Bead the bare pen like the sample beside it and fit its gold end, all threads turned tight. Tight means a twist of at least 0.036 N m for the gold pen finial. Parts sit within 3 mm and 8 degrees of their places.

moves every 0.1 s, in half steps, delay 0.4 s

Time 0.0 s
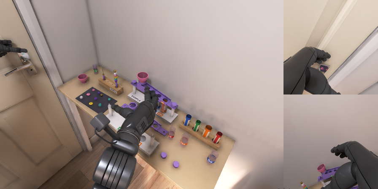C543 R494589340467529590588476541096t515488623i521606624m504606625r487607622l472604602e458634237 L367585413549535580585503447096t515512623i521394624m504394625r487393622l472396602e334633328

hold
Lm500502500
Li498500500m500519499r500511501l500502501
Li496500500m500544485r500542494l502524507
Li495500500m502556462r502564467l506554496
Li496500500m502543456r503553448l507562468
Lm502520467r502526452l504540454
Ll502514464
Lm500502493r500500492
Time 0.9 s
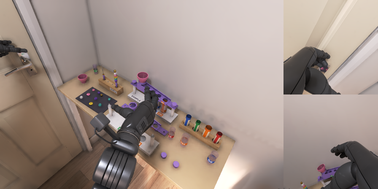C543 R494589340467529590588476541096t515488623i521606624m504606625r487607622l472604602e458634237 L367585413549535580585503447081t515512623i518394624m504437611r488435615l474421609e334633328

Lm500500495l501500497
R500494500e525484477 L500494500r500499499l501500498
R500480500e555456448 L500480500l501500498e500482500
R500468500e569432436 L500466500e500468500
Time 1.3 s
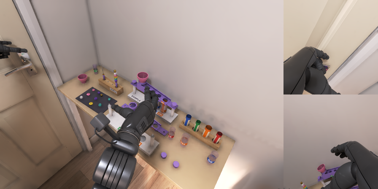C543 R494589340467529590588476541096t515488623i521606624m504606625r487607622l472604602e458634237 L367585413549535580585503447071t515512623i515395624m506457578r490460567l478462564e334633328

R503468500e560428446 L501466501l500500498e499466499
R501478501e547444459 L501480501e498476496
Re531468474
Ll500499499
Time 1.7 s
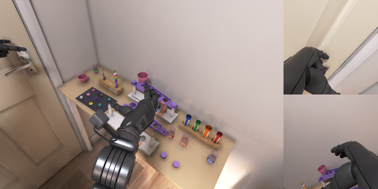C543 R494585340467529590588476540096t515488623i521606624m504606625r487607622l472604602e467627229 L367581413549534580585503447072t515512623i515395624m506457574r490460566l479462562e334630328

hold
hold
R500498500
B501499499
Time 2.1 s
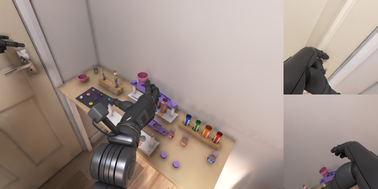C543 R494583340467529590588476540096t515488623i521606624m504606625r487607622l472604602e474619223 L367579413549535580585503447072t515512623i515395624m506457574r490460566l479462560e333627328

B505493491
B512482477
B520469461
B526458449
B529452441
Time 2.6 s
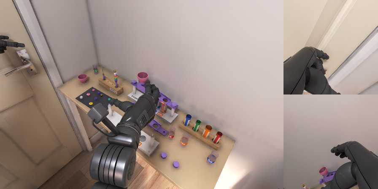C543 R495583339468529590589476540096t515488623i521606624m504606625r487607622l472604602e475619222 L369579413550534580584502446072t515512623i515395624m506457574r490460566l478461560e335627328

B530451439
B529453441
B525460450
L489498500 B519469461
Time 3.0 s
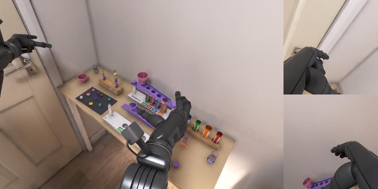C543 R525583323481529594593476527096t515488623i521606624m504606625r487607622l472604602e487619209 L410579414560535572576503435072t515512623i515395624m506457574r490460566l478461560e364627334

B511482477
hold
hold
hold
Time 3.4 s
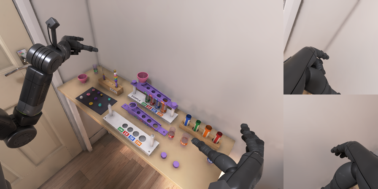C543 R553583300495529596596476512096t515488623i521606624m504606625r487607622l472604602e497619194 L453578407570535562565503424072t515512623i515395624m506457574r490460566l478461560e394627336

hold
hold
hold
hold
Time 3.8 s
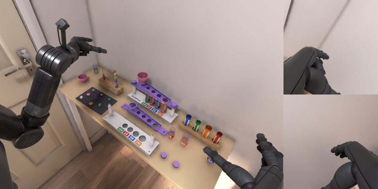C543 R552582298496529596596476511096t515488623i521606624m504606625r487607622l472604602e497619193 L454579407571534561564503423072t515512623i515395624m506457574r490460566l478461560e396627336

hold
hold
hold
hold
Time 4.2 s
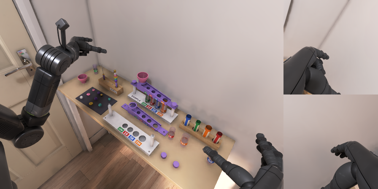C543 R554583298496529596596476511096t515488623i521606624m504606625r487607622l472604602e498619193 L456578407571535561564503423072t515512623i515395624m506457574r490460566l478461560e397627336

L500504503499500501500
L499518510497504509500e493500499
L496538521492510520500e487502496
L492562531487516529500e480502495
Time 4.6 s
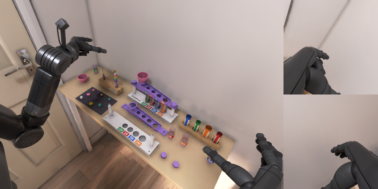C543 R554583298496529596596476511096t515488623i521606624m504606625r487607622l472604602e498619193 L455578407571535561564503423072t515512623i515395624m506457574r490460566l478461560e397627336

L484582540481520534500e473500494
L474600544480526539500e466502492
L460608545478530537500e462500491
L446610542478534534500e457500490
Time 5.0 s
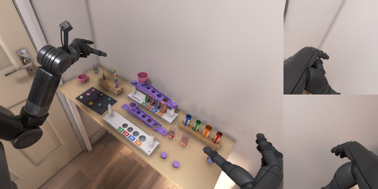C543 R554583298496529596596476511096t515488623i521606624m504606625r487607622l472604602e498619193 L455586410570546554559506419072t515512623i515395624m506457574r490460566l478461560e395627336

L434602537478534529500e457498490
L426594531482534522500e456496488
L420578526486532514500e456496488
L418562522492530509500e459496488
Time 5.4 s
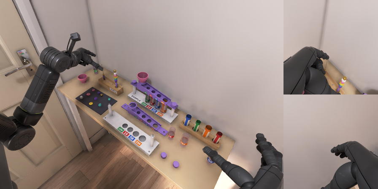C543 R554583298496529596596476511096t515488623i521606624m504606625r487607622l472604602e498619193 L447609418564570531539506408072t515512623i515395624m506457574r490460566l478461560e387627334

L425544517497524503500e466496489
L434530514500518500500e471496489
L448518511503512500500e477496492
L466510506503508500500e486496495
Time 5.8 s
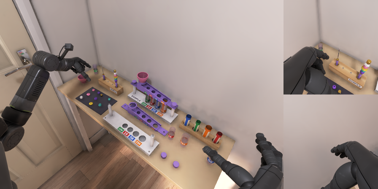C543 R553583298496529596596476511096t515488623i521606624m504606625r487607622l472604602e498619193 L431626423560580509516499401072t515512623i515395624m506457574r490460566l478461560e378627332

L483504503
hold
L501498501500500500500
L503500500
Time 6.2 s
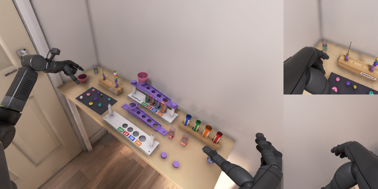C543 R553583298496529596596476511096t515488623i521606624m504606625r487607622l472604602e498619193 L419631425561579504506500400072t515512623i515395624m506457574r490460566l478461560e373626330

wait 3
L503498500
hold
hold
L503498500
hold
hold
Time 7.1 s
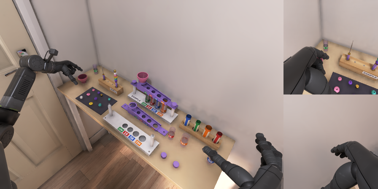C543 R553583298496529596596476511096t515488623i521606624m504606625r487607622l472604602e498619193 L419631425561579503506500400072t515512623i515395624m506457574r490460566l478461560e373626330

L508508500t500497501i500508502
L518518501t500492501i500513501
L531532502t500489501i500516501
L541544503t500489501i500512500
L550556503t500488500i500512500
L555562503t500488500i500513500
L557564504t500489500i500512500
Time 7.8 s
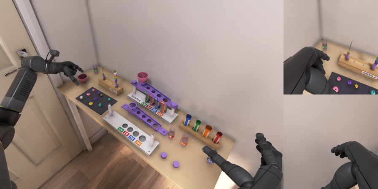C543 R553583298497529596596476511096t515488623i521606624m504606625r487607622l472604602e498619193 L422635425561579503506500400058t515505624i515408625m506457574r490460566l478461560e375626329

L552562503t500489500i500512500
L541552503t500489500i500505500e517504497
L530540501t500490500i500505500e496500502
L516524501t500491500i500504500e492498503
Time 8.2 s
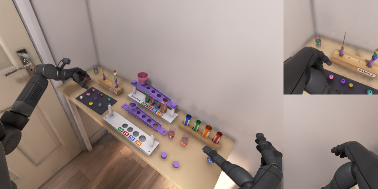C543 R553583298497529596596476511096t515488623i521606624m504606625r487607622l472604602e498619193 L431645426561579503505500400039t515493625i515421625m506457574r490460566l478461560e382628327

L508514500t500498499i500506499r500500499e497500500
L504506501t501483496i502521494m500500498r500500497l501500498
Lt499497500i499500500m500500501r501500500l501500500
Lt501489498i501507498m500500499r500500499l500500499
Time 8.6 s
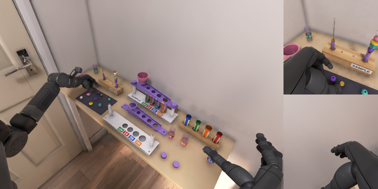C543 R554583298496529596596476511096t515488623i521606624m504606625r487607622l472604602e498619193 L439656427561579503506500400021t515479625i516430625m506457574r490460566l478461560e384629328

Lt499505502i498489503m500500501r500500501l500500501
Lt500504501
Lm500500501r500500501
L500500500
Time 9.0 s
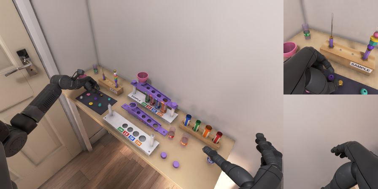C543 R554583298496529596596476511096t515488623i521606624m504606625r487607622l472604602e498619193 L440657427561579503506500400007t515471623i516440624m506457574r490460565l479461559e384629328

L499508504i500499500
L499516507
L499520507501500499500
L500520506
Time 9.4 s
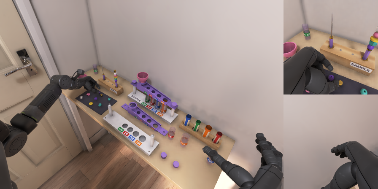C543 R554583298496529596596476511096t515488623i521606624m504606625r487607622l472604602e498619193 L440657427561579503506500400015t515474624i515432625m506457574r490460566l479461560e384629328

L500518503
L501512501
L500506500
hold
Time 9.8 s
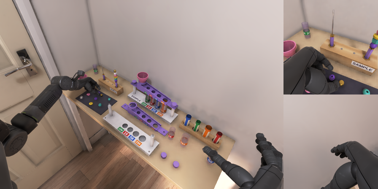C543 R554583298496529596596476511096t515488623i521606624m504606625r487607622l472604602e498619193 L439660428561579504506500400015t515475624i515432625m506457574r490460566l479461560e384629328

hold
Lt499500500
hold
Lt499495500i500505500
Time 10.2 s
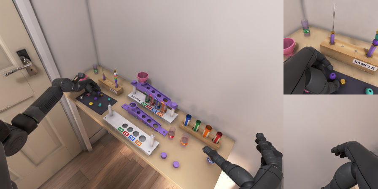C543 R553583298496529596596476511096t515488623i521606624m504606625r487607622l472604602e498619193 L439662428562579504506500400015t516475624i515432625m506457574r490460566l479461560e384629328

hold
Li500505500
Lt499495500i500505500
Li501505500
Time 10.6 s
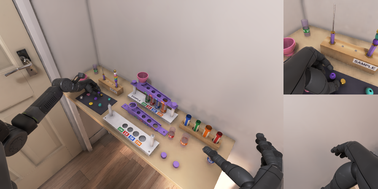C543 R554583298496529596596476511096t515488623i521606624m504606625r487607622l472604602e498619193 L439662428562579504506500400015t516474624i515432625m506457574r490460566l479461560e384629328

Lt499495500i501505500
Lt499495500i501506500
Lt498494500i500506500
Lt499495498i500504498m500500499r500500499l500500499
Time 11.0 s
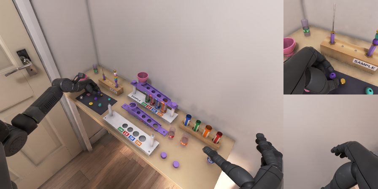C543 R554583298496529596596476511096t515488623i521606624m504606625r487607622l472604602e498619193 L439662428562579504506500400006t516469625i516439626m506457574r490460566l479461560e384629328

L501502501i500504498m500500497r500500497l500500498
L501500501l501500497
L501496501m500500497r500500497
L501486501m500500497r500499498l501499498
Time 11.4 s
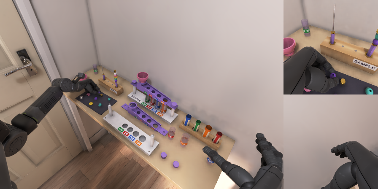C543 R553583298496529596596476511096t515488623i521606624m504606625r487607622l472604602e498619193 L439662428562579504506500400003t516467626i516442626m506457574r490460566l479461560e384629328

L500476503
L497464506500498500500
L497450509500494500500
L495434517500492500500
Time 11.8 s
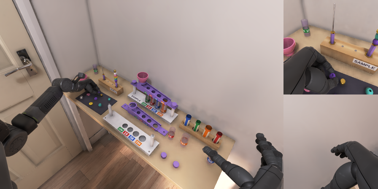C543 R554583298496529596596476511096t515488623i521606624m504606625r487607622l472604602e498619193 L439662428561579504506500400003t516467624i516442626m506456571r490459562l479461557e384629328

L494422527500490500500
L490412540499488501500
L491404550499488501500
L494410555500488500500
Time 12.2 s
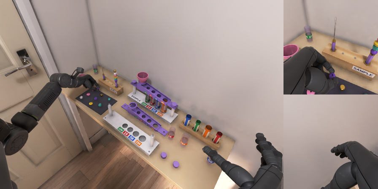C543 R553583298496529596596476511096t515488623i521606624m504606625r487607622l472604602e498619193 L439652430561579506509500400003t515467624i516442626m506456569r490459562l479460556e385628330

L498422554500488500500
L505442547500486500500
L515458536500486500500
L519476524500488500500
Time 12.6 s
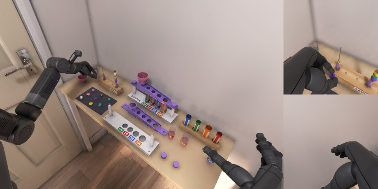C543 R554583298496529596596476511096t515488623i521606624m504606625r487607622l472604602e498619193 L437634440560579511518500402003t515467624i516442626m506456569r490459562l479460556e388625341

L519488512500492500500
L513496504500494500500
L507498501
hold
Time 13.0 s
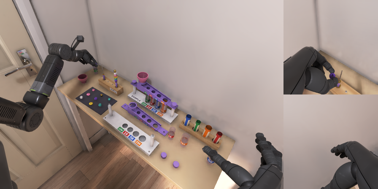C543 R554583298497529596596476511096t515488623i521606624m504606625r487607622l472604602e498619193 L439625448559579516527500404003t515467624i516442626m506456569r490459562l479460556e394621349

hold
hold
hold
hold
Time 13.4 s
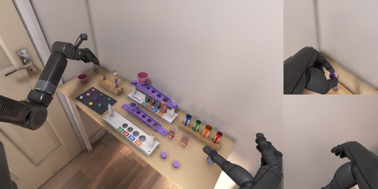C543 R554583298496529596596476511096t515488623i521606624m504606625r487607622l472604602e498619193 L440624449559579518529500404003t515467624i516442626m506456569r490459562l479460556e396621350

L499500499t502496499m500500499r500500499l500500499
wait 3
L510496504
L520496508
L521498509
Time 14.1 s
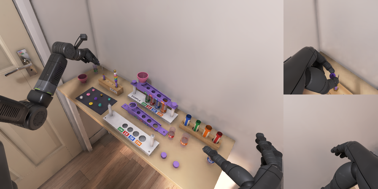C543 R554583298496529596596476511096t515488623i521606624m504606625r487607622l472604602e498619193 L440624449559579518529500404003t517467624i516442626m506456569r490459561l479460555e396621349

L519500507t499496499
L511502505
L506502503
L503504500
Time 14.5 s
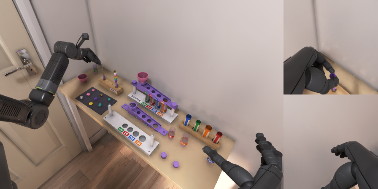C543 R554583298496529596596476511096t515488623i521606624m504606625r487607622l472604602e498619193 L443624450559579518529500404003t517467624i516442626m506456569r490459561l479460555e398620351

L501506499
L500510500
L500512500
L500520500
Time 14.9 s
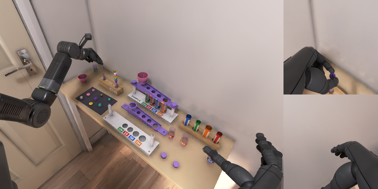C543 R554583298496529596596476511096t515488623i521606624m504606625r487607622l472604602e498619193 L445625451559579518529500404003t516467624i516442626m506456569r490459561l479460555e399620351

L499528499
L499540499
L500550497
L501554499
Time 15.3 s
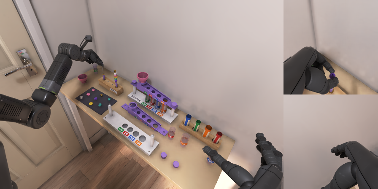C543 R554583298496529596596476511096t515488623i521606624m504606625r487607622l472604602e498619193 L445628451559579518529500404003t516467624i516442626m506456569r490459561l479460555e399621350

L500548500
L500532500
L499516499
hold
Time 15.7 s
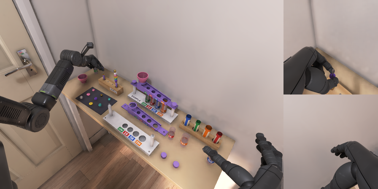C543 R554583298496529596596476511096t515488623i521606624m504606625r487607622l472604602e498619193 L445638451559579518529500404003t516467624i516442626m506456569r490459561l479460555e399622347

L500500500
hold
hold
hold
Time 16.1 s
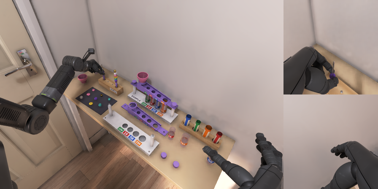C543 R554583298496529596596476511096t515488623i521606624m504606625r487607622l472604602e498619193 L444643451559579518529500404003t516467624i516442626m506456569r490459561l479460555e398623346

hold
hold
L500496500
hold
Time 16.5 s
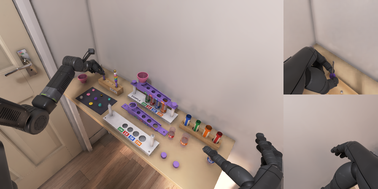C543 R554583298496529596596476511096t515488623i521606624m504606625r487607622l472604602e498619193 L445643451559579518529500404003t516467624i516442626m506456569r490459561l479460555e398623346

hold
hold
L499498499t500498499i500502499
L497498497t501500500i500501500
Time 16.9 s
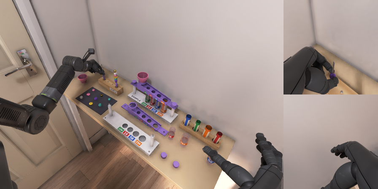C543 R554583298496529596596476511096t515488623i521606624m504606625r487607622l472604602e498619193 L445643451559579518529500404003t516467624i516442626m506456569r490459561l479460555e398623346

L494498497t500501500i500499500
L493498496t500502500i500498500
L489496495t500502500i500497500
L483494489t500503500i500497500
L475494479t499506500i499492500m500500502r500500502l500500502
L471496467t499504500m500501503r500501503l500501502
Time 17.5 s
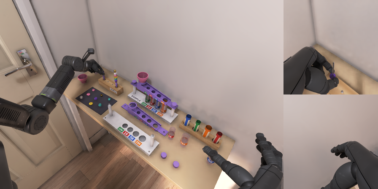C543 R554583298496529596596476511096t515488623i521606624m504606625r487607622l472604602e498619193 L444642451559579518529500404005t516469624i516441626m506456569r490459561l479460555e398623346

L475498445500500497500t499503500m500501504l500501503
L481502427r500500502
L492508415500502497500m500500502r500500502l500500502e467522427
L504512415501502499500m500499502e450514430
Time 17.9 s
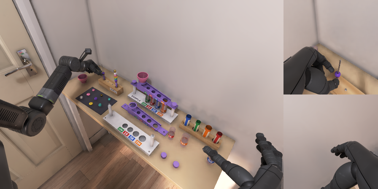C543 R554583298496529596596476511096t515488623i521606624m504606625r487607622l472604602e498619193 L440642448559579518529500404012t516473624i516436626m506456570r490459562l479460556e394625342

L512516415501500496500e442508436
L516518416r500500501e442502442
L522522419500502497500e446498446
L526526420500502497500e452494452
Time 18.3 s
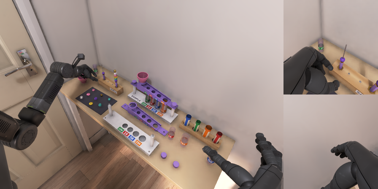C543 R554583298496529596596476511096t515488623i521606624m504606625r487607622l472604602e498619193 L437643433560578518529500404015t515475624i515432626m506457573r490460565l478461559e387629328

L528532424501502496500e457494456
L528534433e462492464
L521536449500502497500e470492477
L515532470e476492491
